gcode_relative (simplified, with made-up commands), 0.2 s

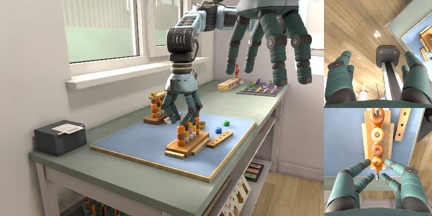R 477 -133 118, 0 0 -100, -70 71 0, 28, tips 19 -23 131, 19 22 132, -19 13 129, -19 -16 129. L 446 185 289, 0 0 -100, 0 -100 0, 112, tips 19 66 131, 19 -66 131, -19 -66 131, -19 66 131. Base. Camera 684 526 337, -21 -94 -26, -97 23 -4

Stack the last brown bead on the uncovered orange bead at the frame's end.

T1 G91 G1 X0.0 Y0.0 Z0.0 A0.0 B0.0 C0.0 S34.2
T1 M100 (thumb) 0.0 2.6 0.0
T1 M100 (index) 0.0 -0.9 0.0
T1 M100 (middle) 0.0 1.5 0.2
T1 M100 (ring) 0.0 -1.9 0.2
